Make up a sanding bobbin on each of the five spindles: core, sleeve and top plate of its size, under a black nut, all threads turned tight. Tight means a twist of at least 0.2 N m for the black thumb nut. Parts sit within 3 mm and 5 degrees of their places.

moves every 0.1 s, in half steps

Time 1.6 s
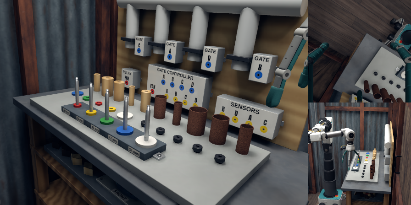C520 R562523332500600500426500567175t500404700i583548700m417548700e512455255

R497496500
B498502504
B493509516
B486517532
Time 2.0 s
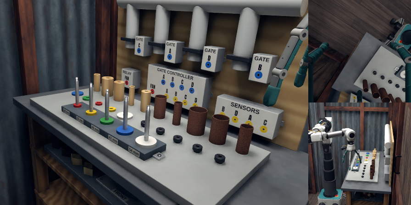C520 R561523336499600500424499565175t500404700i583548700m417548700e512455257

B479526548
R486492508 B473532560
B469537569
B467539574
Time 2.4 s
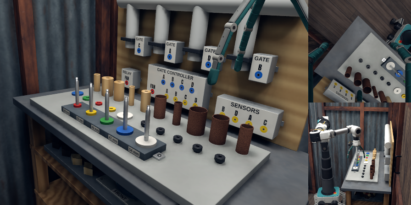C520 R543523364500600500414500551175t500404700i583548700m417548700e510455276

B467538575
B468535571
B472531563
B477526552
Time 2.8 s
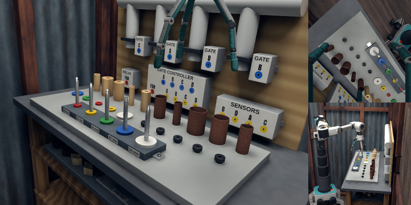C520 R519522391500600499406500533175t500404700i583548700m417548700e504455298

B484519538
B491511521
hold
hold
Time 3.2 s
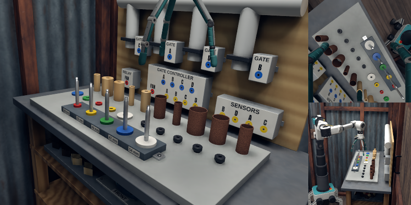C520 R513523397500600499404500528175t500404700i583548700m417548700e501455306

hold
hold
hold
hold
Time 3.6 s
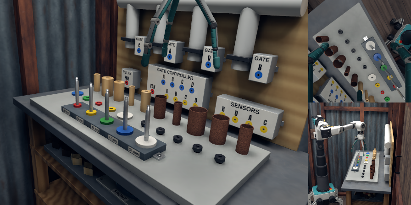C520 R514523397500600500404500528175t500404700i583548700m417548700e501455306

R487500517t500505500i495497500m505497500 B500500500
R486508535t500511500i491495500m509495500
R481518561500498500500t500512500i490494500m510494500
R477528584t500511500i491495500m509495500
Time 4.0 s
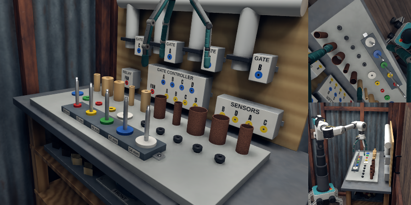C520 R512525403500600500404500528156t500416700i573542700m427542700e503456310

R469534603t500511500i490495500m510495500
R464540613502498499500t500511500i491495500m509495500
R463544619t500511500i491494500m509494500
R464546620502496499500t500511500i491494500m509494500
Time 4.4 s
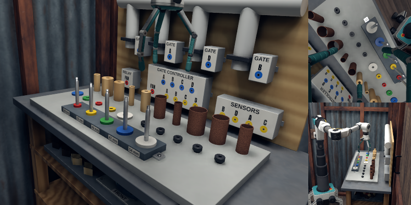C520 R507532422500600500404500527128t500430700i561535700m439535700e507463328

R463550619t500511500i490494500m510494500
R463554619t500511500i490495500m510495500
R464558616502498499500t500511500i490495500m510495500e489542613
R466560612502498499500t500511500i490494500m510494500
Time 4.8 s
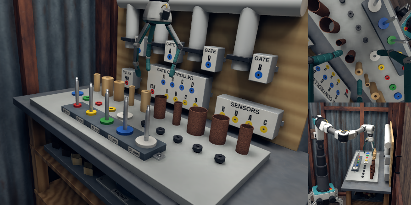C520 R502540440500600499403500525103t500443700i550529700m450529700e506472348

R469560600t500512500i490494500m510494500
R474558586502498499500t500512500i490494500m510494500
R480548564t500512500i490494500m510494500
R484538546502498499500t500512500i490494500m510494500
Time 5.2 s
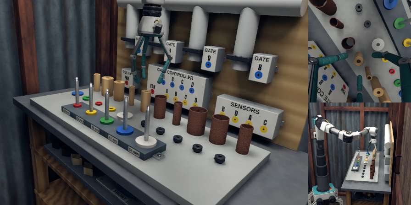C520 R497551456500600499403500524069t500461700i536521700m464521700e503478364

R490522527t500510500i489494500m511494500
R492512513i495497500m505497500
Rt500503500i495497500m505497500
Rt500506499i494497499m506497499
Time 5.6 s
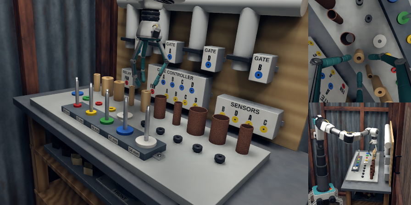C520 R497554459500600500403500524051t500469700i528516700m472516700e501480367

Rt500501500i498499500m502499500
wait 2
Rt500499500
hold
R495496496
R495494496
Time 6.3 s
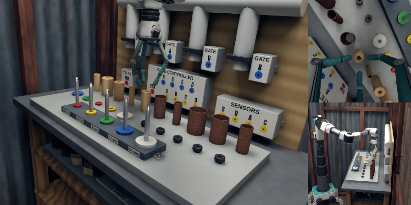C520 R497554459500600500403500524048t500469700i526515700m474515700e501480367

hold
hold
hold
R502514499
R503532498
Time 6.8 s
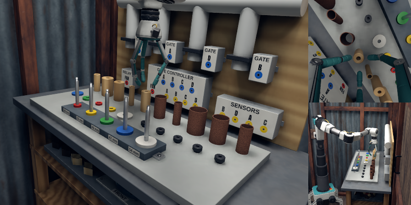C520 R496554459500600500403500524048t500469700i526515700m474515700e501480367

R503548498
R500550497
R499540498
R499526498
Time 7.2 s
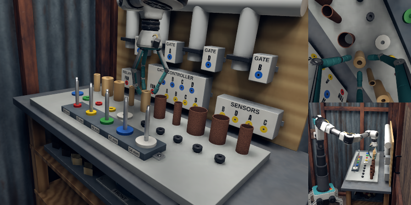C520 R497562459500600500403500524048t500469700i526515700m474515700e501483367

R499512498
hold
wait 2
Rt500503500i497498500m503498500
Rt500505500i495497500m505497500
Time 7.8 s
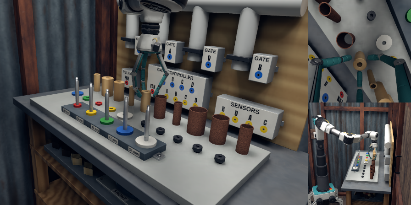C520 R497564459500600500403500524047t500470700i526515700m474515700e500483367

Rt500505500
Rt500505500i495497500m505497500
Rt500505500i495497500m505497500
Rt500505500i495497500m505497500
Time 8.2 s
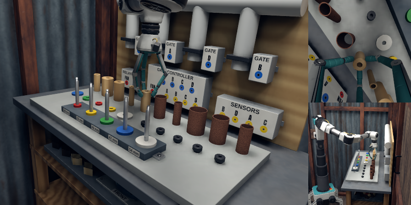C520 R497564459500600500403500524033t500477700i520512700m480511700e500483367

Rt500501500i499500500m501499500
Rt500504499i494496498m506497498
R496498498t500509497i488493496m511493496
Rt500512496i484491494m515491494
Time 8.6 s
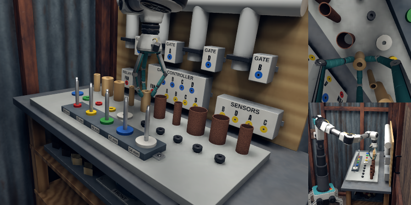C520 R497564459500600500403500524030t500479699i519511700m482511700e500483367

R496496498
R496486498
R494474495m514492495
R489454485
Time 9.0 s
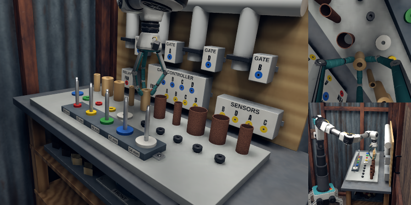C520 R497562458500600500403500524030t500479699i518511700m482510699e501483367

R481436474
R470420455
R459414441
R450416425e521458440
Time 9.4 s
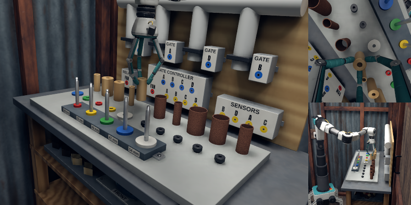C520 R492550451501600500403500524030t500479699i518511700m482510699e503479361

R445420419
R440428412
R438434409t500510497i486490495
R437440407
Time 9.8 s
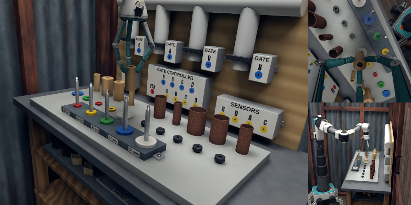C520 R484539439501600501403501524030t500479699i518511700m482510699e506472350

R436448406
R439460411
R445470419
R455482436
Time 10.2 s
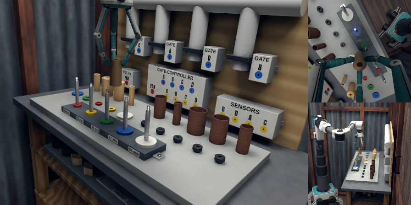C520 R475532424501600501403501524030t500479699i519511700m482510699e507467339

R464490452
R476496468
R485498483
R491498492
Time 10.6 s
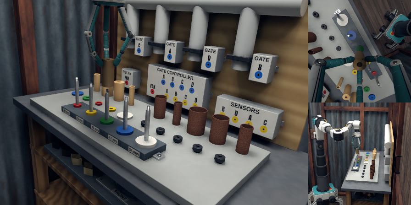C520 R470531418500600500403500524030t500479699i519511700m482510699e507466334

R495498496
hold
hold
R499502498
R499506498
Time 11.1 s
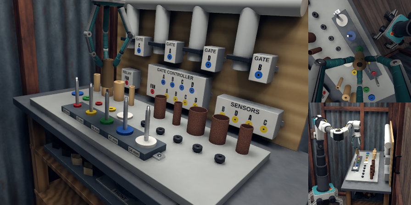C520 R470532417500600500403500524030t500479699i519511700m482510699e507466334

R496514498
R496518498
R496528498
R497536500
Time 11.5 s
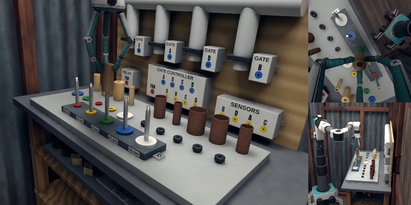C520 R470536417500600500403500524030t500479699i519511700m482510699e507467334

R497548500
R497560500
R496572498
R498578497
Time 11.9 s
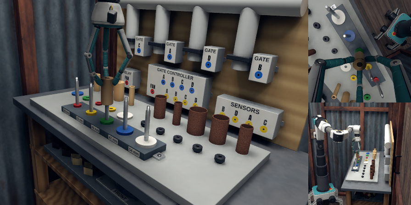C520 R470546417500600500403500524030t500479699i519511700m482510699e507469334

R499570498
R497558500
R497540500
R496526498
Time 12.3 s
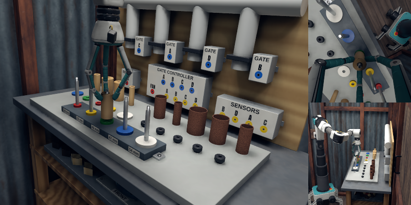C520 R470556417500600500403500524030t500479699i519511700m482510699e507472334

hold
hold
R497498500
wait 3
Rt500508498i488493496m510494497
R497492500t500503499i496498499m503498499
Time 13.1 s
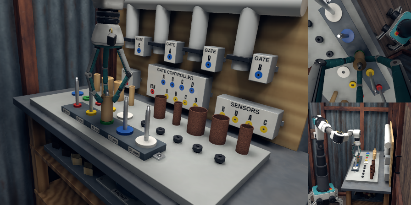C520 R470557417500600500403500524030t500478699i519511700m482510699e506472334

R497482500t500499500i501500500m499500500
R497470502t500499500i501501500m499501500
R497456520t500498500i502501500m499501500
R498446544t500498500i502501500m498501500e502496533
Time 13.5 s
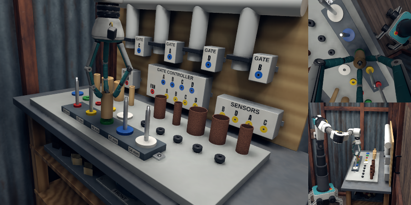C520 R470554418500600500403500524034t500476699i521512700m481511699e507472335

R498456581t500494500i505503500m495503500e497514574
R498472616t500489500i508505499m491505500e493524602
R495492635t500492500i507504499m492505500
R497502644i504502500
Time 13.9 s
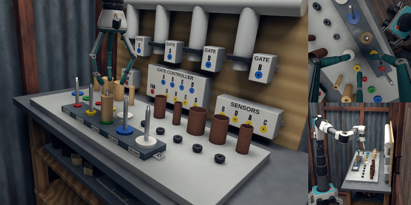C520 R470548438500600500403500524055t500466699i530517699m472517700e506475350

R497508644m498501500
R495512642
R495514642
R496518640
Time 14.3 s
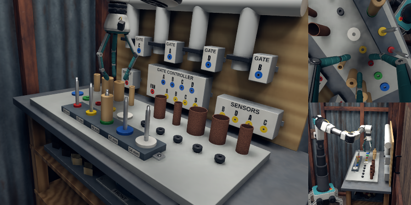C520 R470551462500600499403500524056t500466699i530517700m471517700e499481372

R496516630e446512609
R497516614
R498512588
R499508566
